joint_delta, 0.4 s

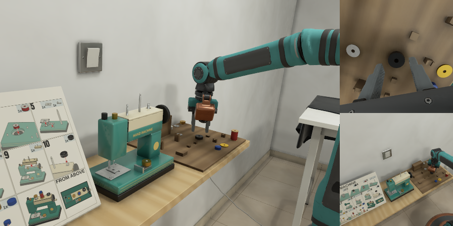R joints 8 -7 116 0 71 -137, 563 -67 53, 0 0 -100, -77 -64 0, 44. Base. Camera -19 846 405, 61 -75 -27, -76 -65 7

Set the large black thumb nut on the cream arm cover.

R500507523500469500500 B500500500
